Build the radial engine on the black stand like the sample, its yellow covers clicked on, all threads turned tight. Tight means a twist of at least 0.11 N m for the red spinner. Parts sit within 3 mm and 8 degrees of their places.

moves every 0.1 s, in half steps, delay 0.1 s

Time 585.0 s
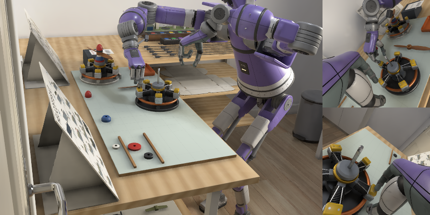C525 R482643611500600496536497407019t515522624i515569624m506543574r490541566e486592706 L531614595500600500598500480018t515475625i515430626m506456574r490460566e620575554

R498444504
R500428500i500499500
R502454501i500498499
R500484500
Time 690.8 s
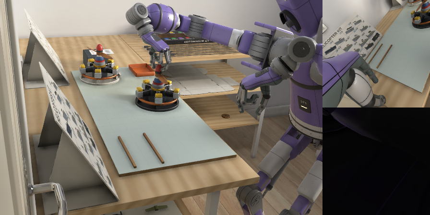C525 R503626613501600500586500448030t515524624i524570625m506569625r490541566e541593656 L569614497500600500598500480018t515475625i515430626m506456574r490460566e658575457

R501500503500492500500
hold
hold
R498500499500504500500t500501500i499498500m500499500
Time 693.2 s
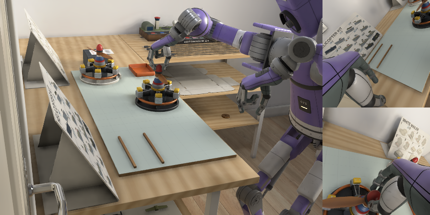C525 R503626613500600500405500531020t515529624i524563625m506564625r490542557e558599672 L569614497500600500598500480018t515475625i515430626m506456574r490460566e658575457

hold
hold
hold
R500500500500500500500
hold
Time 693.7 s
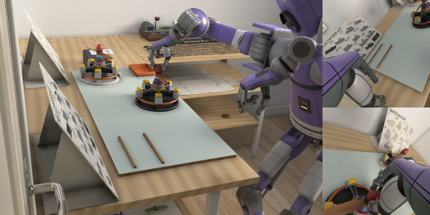C525 R503626613499600500410500544020t515529624i524563625m506564625r490542556e555598669 L569614497500600500598500480018t515475625i515430626m506456574r490460566e658575457

R499500502
hold
R500500500500500500500
hold
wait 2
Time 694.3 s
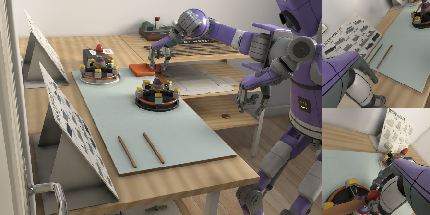C525 R503626613499600500410499544020t515529624i524563625m506564625r490542556e554598669 L569614497500600500598500480018t515475625i515430626m506456574r490460566e658575457

R499500502500496500500t501516495i499493498m500493498
R498500504501490498500t500505499i500498499m500498499
R498500504501482498500t500499500i500501500m500501500
R499500502500470500500t500499500i500501500m500502500
R501500503500442500500t500499500i500502500m500502500
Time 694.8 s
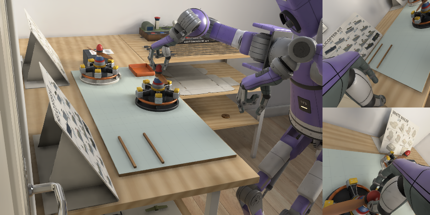C525 R503626613500600500407500538022t515527625i525563625m506565625r490542556e556598670 L569614497500600500598500480018t515475625i515430626m506456574r490460566e658575457

R501502503500414500500t499499500i500503500m500503500
R502502501498400499500t499498500i500503500e562520536
R500500500498398499500t499498499
R498498499497394501500i500502500r500499501
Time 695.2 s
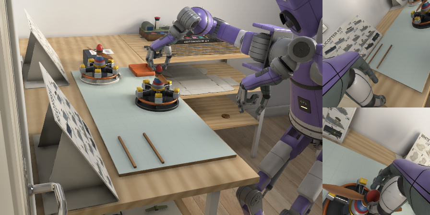C525 R503626613501600500401501485027t515525625i525567625m506568625r490542556e567600677 L569614498500600500598500480018t515475625i515430626m506456574r490460566e658575457

R498498499497396501500r500499505e508510502
R499500502497398501500i499502500m501501500r500498506
R500500500499396502500t500500501r500499506
R500500500499396502500r500499505
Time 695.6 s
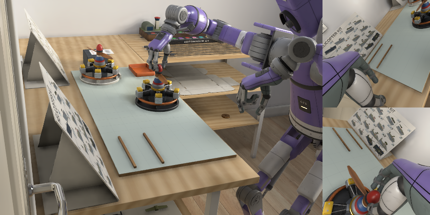C525 R503626613501600500439501421030t515524624i524569625m506569625r490541561e569602678 L569614497500600500598500480018t515475625i515430626m506456574r490460566e658575457

R500500500500396500500
R498500499500396500500r500500502
R498500499500396500500
R500500500502396501500
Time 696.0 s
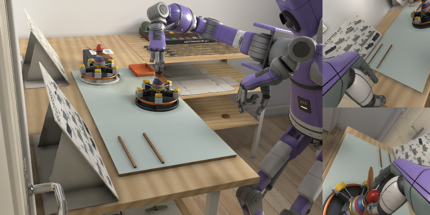C525 R503626613501600500509500400031t515524625i524569625m507569625r490540565e557599671 L569614497500600500598500480018t515475625i515430626m506456574r490460566e658575457

R500500500502402501500
R500500500500430500500
R500502500500458500500
R502502501502474501500
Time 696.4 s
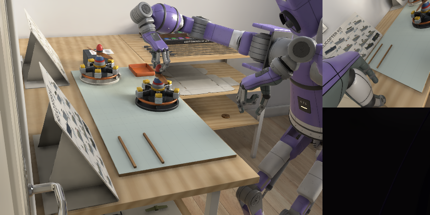C525 R503626613501600499569499428031t515524625i524569625m507569625r490540566e545596660 L569614497500600500598500480018t515475625i515430626m506456574r490460566e658575457

R500500500502478501500e489490487 Le500500500
R498500499502476501500
R500500500502476501500e490486485 Le500500500
R500502500502476501500e493476487 Le500502500
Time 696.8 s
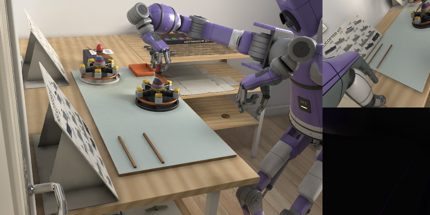C525 R503626613500600500581500441031t515524625i524569625m507569625r490540566e542595657 L569614497500600500598500480018t515475625i515430626m506456574r490460566e658575457

R500498500500476500500e497470489
R500498500500482500500e499472490
hold
hold
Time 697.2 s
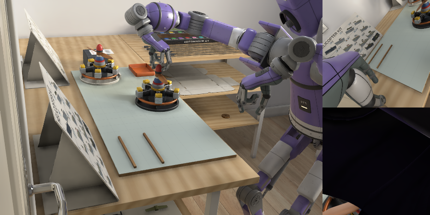C525 R503626613500600500590500456031t515524625i524569625m507569625r490540566e541589655 L569614497500600500598500480018t515475625i515430626m506456574r490460566e658575457

hold
hold
R502500501500504500500t500506500i500495500m500495500
R502500501500506500500
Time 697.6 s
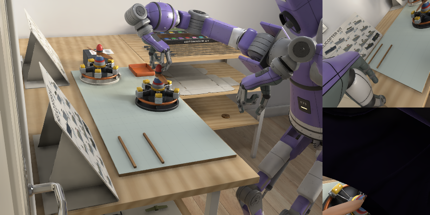C525 R503626613500600500590500456030t515524625i524569625m507569625r490540566e541589655 L569614497500600500598500480018t515475625i515430626m506456574r490460566e658575457

R499500502500508500500t500506500m500495500
R500500500500512500500t501501499i500495500m500498500
R500502500500532500500t501503499i500499500m500499500e510520519
R500502500500552500500t502511497i499496499m499495498r500500499
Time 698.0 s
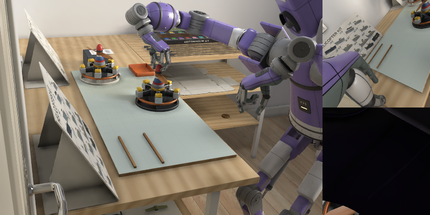C525 R503626613500600500586500448023t514527625i524564626m507565626r490540566e542590656 L569614497500600500598500480018t515475625i515430626m506456574r490460566e658575457

R500500500500562500500t502520495i499493498m499492497r500500497
R500500500498566499500i499492498
R500500500498564499500t502518495m500492497r500500497
R501500498500564500500r500500497e539522537 Le502500501
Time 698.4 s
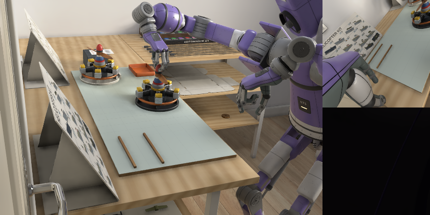C525 R503626613501600500554500416020t514529624i524564626m506565625r490540563e547596663 L569614498500600500598500480018t515475625i515430626m506456574r490460566e658575457

R501500498500564500500i498492497
R500500500500564500500t502519494m500492497r500500497
R498500499499564502500
R498500499499564502500r500501497
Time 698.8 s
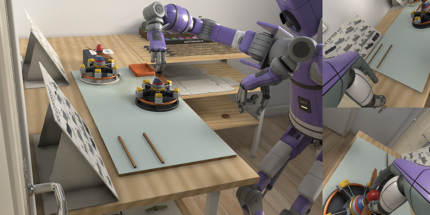C525 R503626613500600501510500400020t514529624i523564625m506565625r490540560e556600670 L569614497500600500598500480018t515475625i515430626m506456574r490460566e658575457

R498500499498564499500i499491497m499491496
R498500499498564499500t502520493i499490497m499490496r500501498
R498500499500564500500r500501499
R498500499500564500500t502523492i498490497m500490496r500501499
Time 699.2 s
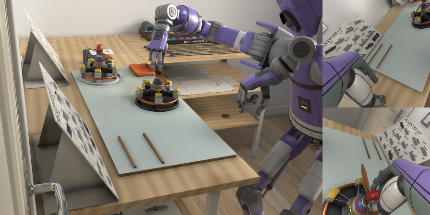C525 R503626613500600500463500407020t515529624i524564625m506564625r490541557e564604675 L569614497500600500598500480018t515475625i515430626m506456574r490460566e658575457

R498500499500562500500r500501499e520510509
R498500499500564500500r500501499
R498500499498564499500
R498500499498564499500
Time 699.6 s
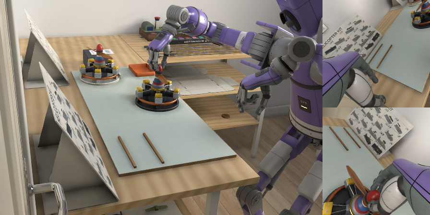C525 R503626613500600500425500434020t515529624i523564625m506564625r490543556e569605678 L569614498500600500598500480018t515475625i515430626m506456574r490460566e658575457

R498500499500566500500
R498500499502566501500
R497500501500566500500e475492487
R497500501500566500500
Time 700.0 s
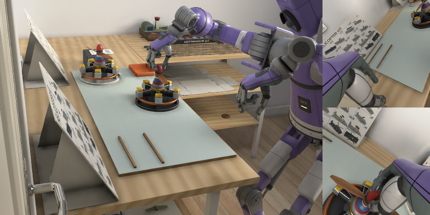C525 R503626613500600499403500475020t513529624i523564625m506564625r490543556e569603678 L569614497500600500598500480018t515475625i515430626m506456574r490460566e658575457

R497500501501564498500
R499500502501566498500
R498500504503566499500t508523492
R498500504503562499500
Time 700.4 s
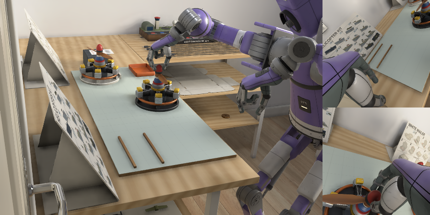C525 R503626613500600499402500522019t509529624i524563625m507565625r490543556e561600674 L569614497500600500598500480018t515475625i515430626m506456574r490460566e658575457

R500500500500484500500
Rt511523493m499488495
hold
hold
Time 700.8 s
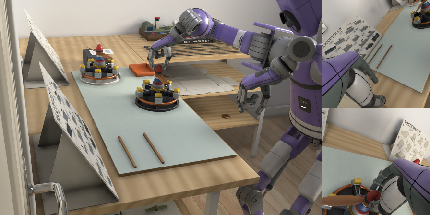C525 R503626613499600499402499520020t513529624i524564625m506565625r490543556e560600673 L569614498500600500598500480018t515475625i515430626m506456574r490460566e658575457

hold
hold
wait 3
R499500497500496500500t506517495i499492498m500492497
R499500497500490500500t502506499i499497499m500497499
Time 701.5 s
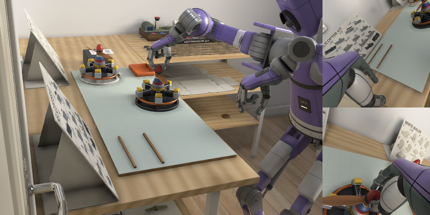C525 R503626613499600499402500520020t513529624i524564625m506564625r490543556e560600673 L569614498500600500598500480018t515475625i515430626m506456574r490460566e658575457

R498500499501482498500t500499500i500501500m500501500
R497500501502470496500t500499500i500502500m500501500
R498500499501438498500t500499500i500502500m500502500
R500500500501406498500t500499500i500503500m500503500e547518523
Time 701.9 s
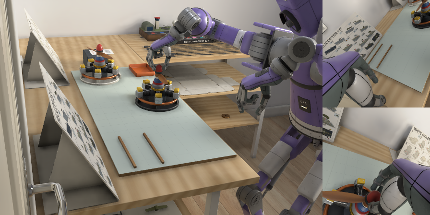C525 R503626613501600500400501502024t513526625i524565625m506566625r490543556e563600675 L569614497500600500598500480018t515475625i515430626m506456574r490460566e658575457

R499500502500390500500t500498500m500504500
R499500502499394502500t500498499i500502500m500502500
R499500502499432502500
R500500500497472501500m500499500
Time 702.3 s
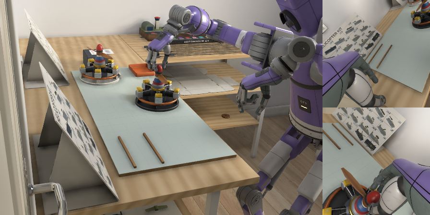C525 R503626613500600501424501435029t513524624i524568625m506569625r490543556e570602678 L569614497500600500598500480018t515475625i515430626m506456574r490460566e658575457

Rr500498504
Rt501500500i500501500r500499505
Rm500501500r500499505
Rr500499505
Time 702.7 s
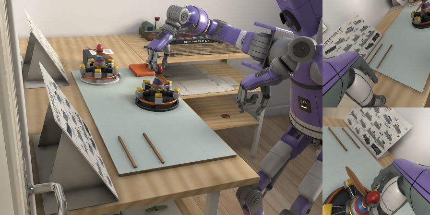C525 R503626613500600500428500430030t514524624i524569625m506568625r490542560e570603678 L569614497500600500598500480018t515475625i515430626m506456574r490460566e658575457

R500500500500502500500t501504500i500496500m500495500r500499506
R500500500500506500500m500495500e497508496
R500500500500508500500i500496500e498504499
R500500500500508500500t501498500i500496500m500495500e500498500
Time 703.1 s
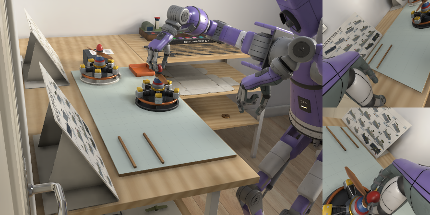C525 R503626613500600500426500433025t514525624i524565625m506565625r490541566e570603678 L569614497500600500598500480018t515475625i515430626m506456574r490460566e658575457

R500500500500514500500i500496500
R500500500500522500500i500496500m501500500
R500500500500530500500i500495500
R499500502500532500500t501508499i499497499m500495498r500500499
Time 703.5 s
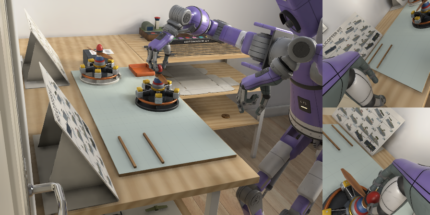C525 R503626613500600500418500442025t515523624i524562626m506564626r490541566e570603678 L569614497500600500598500480018t515475625i515430626m506456574r490460566e658575457

R499500502500532500500t501515497i499494498m499491497r500500497
R502500501501530498500e492500498
R499500502500532500500t502514497i499493498m500491497r500500497
R499500502500532500500t503516496i498492497m500490496r500500497
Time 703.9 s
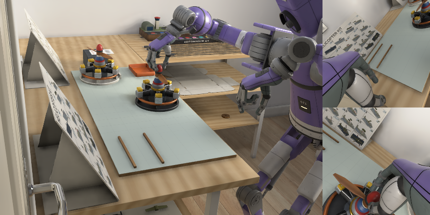C525 R503626613501600500407500463020t513526624i524561625m506563626r490541563e569602678 L569614497500600500598500480018t515475625i515430626m506456574r490460566e658575457

R499500502502532501500t504518495i498492497m500489495
R499500502502532501500t506520494i497491497m499488495r500500497
R501500503500526500500
R501500503500518500500t509521494r500501497
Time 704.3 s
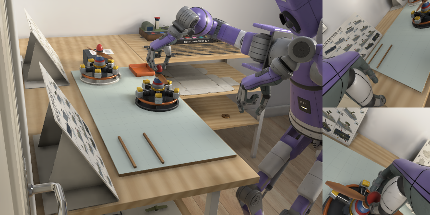C525 R503626612500600500401500485020t510527624i524560625m507563626r490541560e567601677 L569614497500600500598500480018t515475625i515430626m506456574r490460566e658575457

R500500500500498500500t510520494m498487494r500501497
hold
hold
Rt512520494r500501499
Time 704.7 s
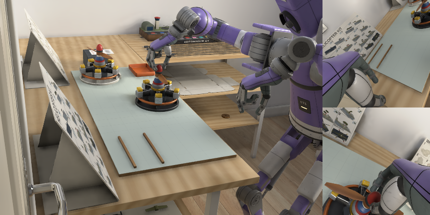C525 R503626612500600499401500485020t510527623i523560625m505563625r490542557e567601677 L569614497500600500598500480018t515475625i515430626m506456574r490460566e658575457

hold
Rt510518495i499492497m500489495
Rt504507499i499497499m500495499
R500498500t499500500i499500500m500501500r500499501
Rt500499500i499501500m500501500
R500498500t500498500i500502500m500502500
R502484501t501498500i500502500m500502500
R500466500t501496500i500505500m500505500
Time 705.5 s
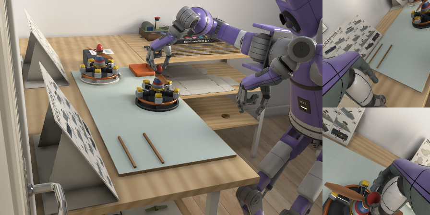C525 R503626612500600500401500486024t510525624i523562625m505565626r490542557e566601677 L569614497500600500598500480018t515475625i515430626m506456574r490460566e658575457

R503454486t503491500i500513500m500510499r500499504
R509452466500498500500t503487500i500517500m500514499r500499505
R522458430500492500500t503484501i500519500m501517500r500499506
R531464396500488500500t502487500i500515500m501515500r500500505
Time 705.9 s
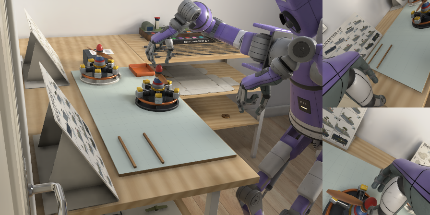C525 R504617609500600499401500485043t512517624i523574626m505575625r490541560e562599674 L569614498500600500598500480018t515475625i515430626m506456574r490460566e658575457

R538474377503486499500t502493500r500500504
R539480371503486499500
R537486379500488500500e425472411
R534488387498488499500e437470411
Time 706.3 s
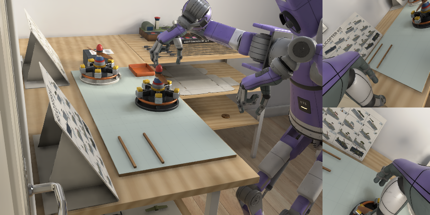C525 R511611585500600501403500476069t515505624i523589626m506589625r490540566e544594659 L569614497500600500598500480018t515475625i515430626m506456574r490460566e658575457

R527492412e454476425
R518496446500496500500e474484452
R508498473
hold
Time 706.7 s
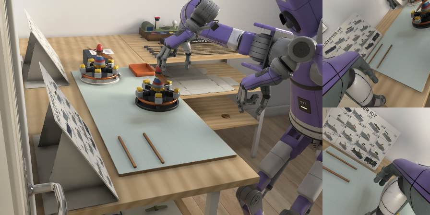C525 R517609566500600501404500470070t515504624i523589626m506589625r490541566e534589644 L569614497500600500598500480018t515475625i515430626m506456574r490460566e658575457

R500502500
hold
hold
hold
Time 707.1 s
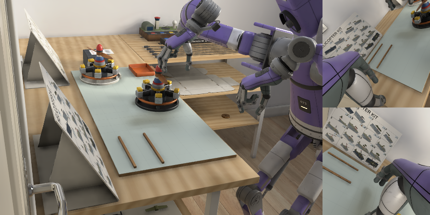C525 R517609565500600500405500470070t515504624i523589626m506589625r490541566e533588643 L569614497500600500598500480018t515475625i515430626m506456574r490460566e658575457

hold
hold
hold
hold
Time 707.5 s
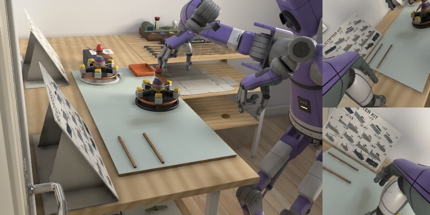C525 R517609565500600500405500470070t515504624i523589626m506589625r490541566e533588643 L569614497500600500598500480018t515475625i515430626m506456574r490460566e658575457

hold
hold
hold
hold
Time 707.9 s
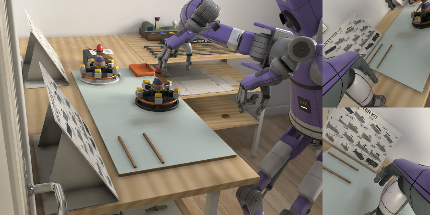C525 R517609565500600500405500470070t515504624i523589626m506589625r490541566e533588643 L569614497500600500598500480018t515475625i515430626m506456574r490460566e658575457

done
